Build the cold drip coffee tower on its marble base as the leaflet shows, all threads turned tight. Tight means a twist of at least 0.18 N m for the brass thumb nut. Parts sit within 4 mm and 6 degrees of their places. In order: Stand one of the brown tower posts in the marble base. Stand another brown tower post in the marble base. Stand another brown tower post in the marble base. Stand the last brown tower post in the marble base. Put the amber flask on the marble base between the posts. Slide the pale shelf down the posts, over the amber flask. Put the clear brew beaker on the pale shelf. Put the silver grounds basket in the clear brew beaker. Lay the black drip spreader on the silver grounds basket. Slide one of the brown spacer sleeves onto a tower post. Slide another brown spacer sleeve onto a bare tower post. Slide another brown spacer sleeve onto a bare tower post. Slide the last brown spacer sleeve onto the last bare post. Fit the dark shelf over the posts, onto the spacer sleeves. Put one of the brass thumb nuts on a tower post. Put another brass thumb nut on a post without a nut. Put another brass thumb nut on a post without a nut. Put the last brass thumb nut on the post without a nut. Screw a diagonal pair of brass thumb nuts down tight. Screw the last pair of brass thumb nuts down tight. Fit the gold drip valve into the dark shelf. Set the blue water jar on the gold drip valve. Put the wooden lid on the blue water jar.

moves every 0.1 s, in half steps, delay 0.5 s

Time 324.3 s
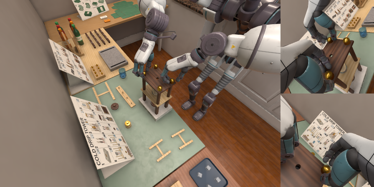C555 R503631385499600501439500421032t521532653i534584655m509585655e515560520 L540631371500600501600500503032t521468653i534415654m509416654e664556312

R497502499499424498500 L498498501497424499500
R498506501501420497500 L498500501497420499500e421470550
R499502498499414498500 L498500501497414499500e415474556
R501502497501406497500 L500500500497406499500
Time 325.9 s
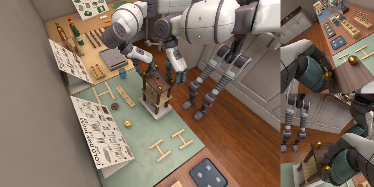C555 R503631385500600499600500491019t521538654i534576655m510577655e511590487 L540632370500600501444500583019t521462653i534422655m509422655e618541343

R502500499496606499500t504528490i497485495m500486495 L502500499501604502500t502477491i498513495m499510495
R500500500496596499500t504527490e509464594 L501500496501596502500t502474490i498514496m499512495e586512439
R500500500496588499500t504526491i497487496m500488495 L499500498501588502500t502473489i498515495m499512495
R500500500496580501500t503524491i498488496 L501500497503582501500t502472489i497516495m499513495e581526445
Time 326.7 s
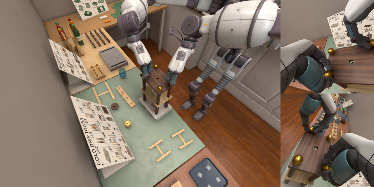C555 R503631385500600501533501406015t521541653i534575654m509577654e510584517 L540632371501600499552500586014t522458652i534423654m509425653e638541329

R499502498498574501500t503519494i498491497 L499500496503574501500t501476491i497513495m500509496
R499502498501572502500 L499502498503572501500t501478492i497512496m500508496e542534474
R500500500501570502500t503519494 L499502498504570501500t500480493i497511496m501507497
R499500498501568502500 L499500496504568501500t500481493
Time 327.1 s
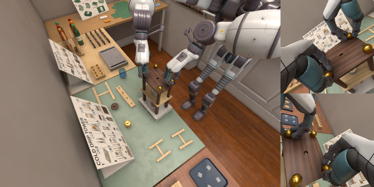C555 R503631385500600501480501402015t520540653i534575654m509577654e512575525 L540632371501600499588500548013t522459652i534424654m508426653e653546320

R499502498501568502500 L497502497504568501500t500481494
R499502498501568502500 L497502499502568499500i498511497
R499500498503568501500e504476432 L499502498502568499500
R499502498503572501500 L499502498502570499500
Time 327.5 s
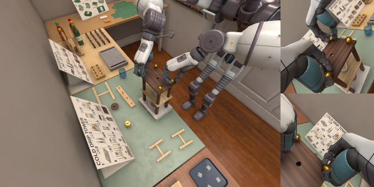C555 R503631385501600500436500424015t520540653i534575654m509577654e513569522 L540632371500600498600500499013t522459652i534424654m508425654e662553314

R499502498503578501500e509474415 L499502498502576499500
R501502497503582501500 L497502499501582497500t500482494i499510497m499506498
R499500498503590501500 L496502499501590497500t500483495i499509497
R500502500504600499500e526468391 L496502501501600497500t500484495e411548524
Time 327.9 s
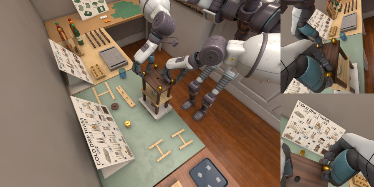C555 R503631385500600499408500461015t520540653i534575654m509577654e513566513 L540632371500600499589500454014t522459653i533424654m509425654e664562310

R500502500504582501500e532448410 L498502501501582497500m500506498
R500500500504544501500 L499502503501544497500m501505498
R503500501503514501500t504520494i498490497 Lt501485495i498508497
hold
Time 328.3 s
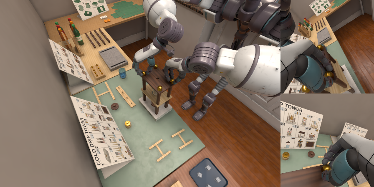C555 R503631385500600499401501513015t520540653i534575654m509577654e514562498 L540632370499600499553500415014t521459653i534424654m509425654e658575308

R500500500
Lt500486496m500505498
L499502498i499507498m500504498
R499502498 Lt501484495i498508498m499506498
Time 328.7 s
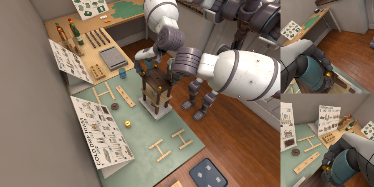C555 R503632385501600500417501555015t520540653i534575654m509577654e518556483 L540632370499600501511501401014t521459653i534424654m509425654e645582312

Lt501481494i498510497m499507497
Rt503518494i498490497m500492497 Lt502480493
hold
hold
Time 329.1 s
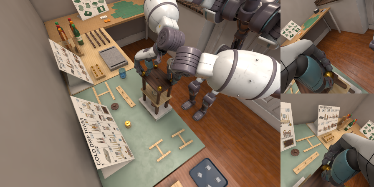C555 R503631385500600500417500556015t521540653i534575655m509577654e519556482 L539632371500600501511501401015t521460653i534425654m509425654e644582312

R498502501500496500500t502513497i499493498m500494498 L499500498500498500500t501487496i499507498m500505498
R498502501500488500500t501504499i500498499m500498499 L500500500498488501500t500496499i500502499m500501499
R498500501500454500500t500499500i500501500m500501500e495490544 L500500500497454499500t500501500i500499500m500499500
R500500500500420500500 L500498500500420500500e572470477
R501498502500406500500t499500500i499501500m500501500 L502498499501406502500t501500500i500499500m500499500
R501500504498408501500t499500500m500501500e485514597 L503498501501408502500t501500500i500499500e573446485
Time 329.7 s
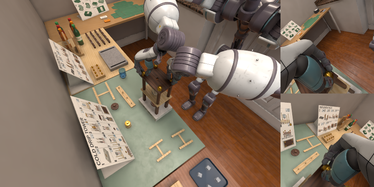C555 R503631385500600500417500556015t521540653i534575655m509577654e519556482 L540632371500600501511501401014t521459653i534425654m508425654e644582312

R499500503497416499500t499497500i500503500m500504500 L501498502501416502500t501503500i500496500m500497500
R498500501497422499500t500493500i500508500m500508500e492518587 L498498501501424502500t501507500i499492500m500493500e546434500
R498502501497428499500t500493500i500507500 L500500500501430502500
R500498500497430499500t500496500i500504500m500503500 L500498500501432502500i500496500m501496500e519432515
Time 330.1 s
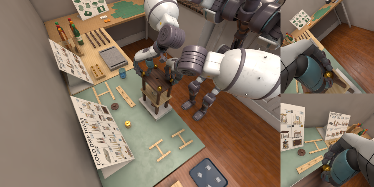C555 R502631385500600501405500530019t522538653i534577655m509578654e518554489 L539632370501600500538499408017t520461653i534424654m508423654e651579310

R500500500497430499500m500499500e496522568 L500500500501430502500
R498498501496430499500t500501500e502510558 L501498502499430503500e497468511
R497500503497430499500 L501498502499430503500e485518498
R498500501497430499500 L500502500498428501500e472552490
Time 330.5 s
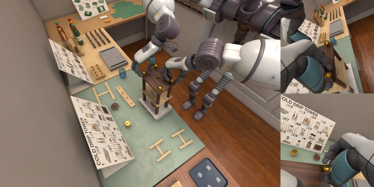C555 R503631385500600502404500472026t521535653i534580655m509582654e515557506 L540632371501600500583499444024t521464653i534420654m508419654e663568309

R499500496497428499500 L497502497498426501500e456562493
R497500499497426499500 L497502499498426501500
R498500501497426499500 L498500501498428501500
R497498503499428496500 L499498504497428499500
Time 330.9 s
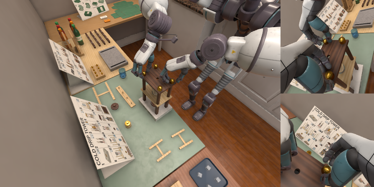C555 R503631385499600501428500431033t521531653i534584655m509585654e514560518 L540631371501600501599499488032t521468653i534416654m509416654e664556312

R499500503499428496500t500503500i500496500m500498500e487552485 L499500504497426499500t500497500i500502500m500502500
R497502499499424498500t500507500i500492500m500494500 L498500501497424499500t500494500i500505500m500506500
R499504496499422498500t500510500i500494500m500491500e489546457 L499502498497424499500t500491500i500509500m500509500e423480543
R499504496499444498500t500505500i500494500m500494501 L499502498497444499500m500506500
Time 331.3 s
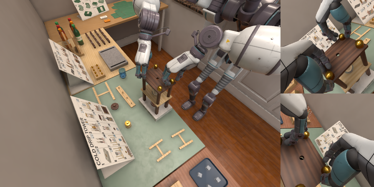C555 R503632385499600501470501405032t521532653i534584655m509584654e513566524 L540632370500600501593499538032t521468653i534416654m509416654e657566310

R499500498499476498500t500501500m500499500 L500502500497476499500t501493498i499502499m499502499
R502502499502500499500t501513496i499493498m500495498 L503504501499500498500t503483494i499505498m499505497
R503502501502508499500t502526491i498488496m499490495 L503502501499508498500t504472489i498510496m499510495
R502502499500508500500t502527490i498488495m499489495 L499502498499508498500t504474490i498512496
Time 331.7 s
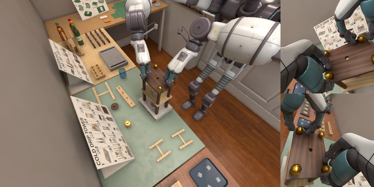C555 R503631385499600500519500402026t521535653i534581655m509582654e511576522 L540632371500600501563499578028t521466653i534417654m509418654e644563316

R497502499500510500500t502523492i498489496 L497502499500508500500t504474490i498515495m499512495
R497502499500528500500 L498502501500528500500e525500488
R499502498500554500500 L499502498500554500500i498516495m500512495
R502500499500570500500t503525491i498488496m500488495e513448534 L503502497500570500500
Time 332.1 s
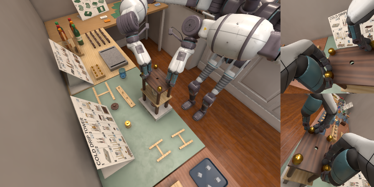C555 R502632385500600500542500409018t522538654i534576655m509578655e510580518 L540632371500600501544500590016t521460652i533422654m509423653e638561320

R504500499498574501500t503528490i497486496m500486495 L503504497501574502500t503474490
R501500497498572501500t504531488i497485495m499485494 L499502498503574501500e569524468
R499502498498572501500 L497502499503574501500
R497502499500572500500m499485493e508464491 L497502499502574499500
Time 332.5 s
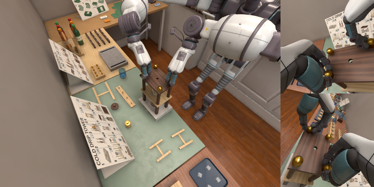C555 R502632385500600500532500405015t521540653i534575654m509577654e510579519 L539632371500600500552500585013t521458651i534423654m508425653e640562319

R499502498501572502500t505530489i497486495e498498482 L499504498503574501500e550522478
R499502498501572502500e492520473 L499504498503574501500e541514485
R497502499501574502500t505529489i498487495m499486494 L499504498503574501500
R497502499501576502500t505528490i498488495m499487494 L497502499502574499500
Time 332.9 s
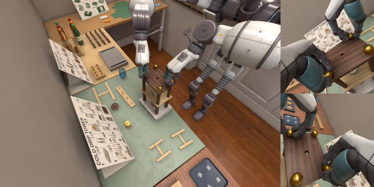C555 R503632385500600500484500401015t520540653i534574655m509577654e513569525 L540632371501600499586500551013t522458652i534423654m509425653e653566312

R497500499501576502500 L497502499502574499500
R497500499503574501500t505527490i497488496e501476429 L497502499503574501500e488574489
R497500499503556501500t505528490 L498502501503558501500e485576492
R497500499503530501500t505529489m500486494 L500502500502530499500
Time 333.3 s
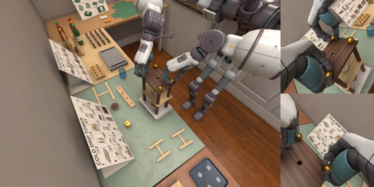C555 R503632385501600500439500421015t520540653i534574655m509577654e513567522 L540632371500600499600500503013t522458652i534423654m509425653e663569308

hold
L499502504
Rt506528490m499486494
hold
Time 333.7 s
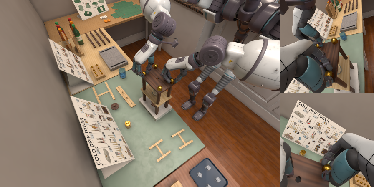C555 R503632385501600499408500461015t520540653i534573654m508577654e513564511 L540632370500600499589500454013t522458652i534423654m509425653e663578306

R497500499503512501500t506527491m499487495 L500504500502514499500
R498500501500542500500e505486456 L499504503500544500500
R497502499500566500500 L499504503499566498500
R497500499503554501500 L498504501499554498500t500474490
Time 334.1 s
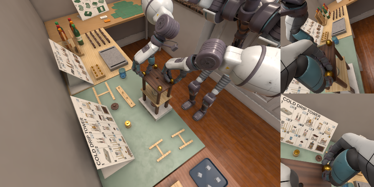C555 R503632385500600499403500474015t520540653i534573654m509577654e513563507 L540632370500600500582500443013t522458652i534423654m509425653e662583306

Rt506526491i498490496m499488495
L501502504
R499500503t508525492 Li497516494m500509496
hold
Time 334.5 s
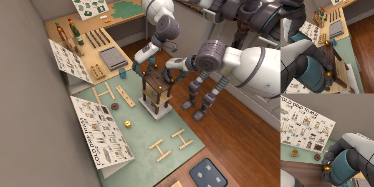C555 R503632385500600499401500485015t520540653i534573654m509577654e514562504 L540632370499600500575501434013t523458652i534423654m509426653e661585306

Rt508526491
L503504501500522500500
L503504501500560500500t497474490e452520515
L501504502499568498500
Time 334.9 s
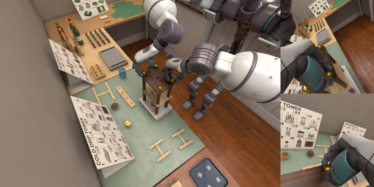C555 R503632385500600500400500508015t519540653i534573654m509577654e515561496 L539632370499600500558500418013t524458652i534423654m509427653e656589307

Rt509527490m499487494 L499504503501544497500
hold
hold
Rt508529489i497489496m500487494
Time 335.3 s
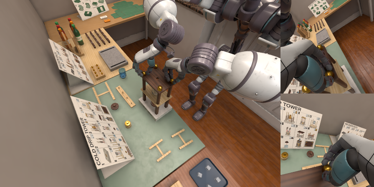C555 R503632385500600500400500508015t519540653i534573654m509577654e515561496 L539632370499600500554500416013t524458652i534422654m509426653e655589307

Rt509530489i497488496m500486494
R496500501500512500500 Lt495474490
R496500501500548500500e506498454
R498500501500570500500
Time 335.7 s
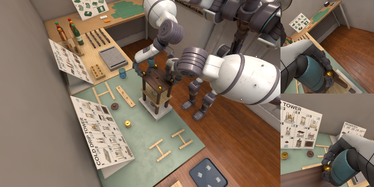C555 R503632385500600500400500508015t520540653i534573654m508577654e515561496 L539632370499600501526502403013t524458652i534422654m509427653e648592310

R497500499502552499500t508529489
R497500499502522499500
Rt510527490i498489496m499486494
hold
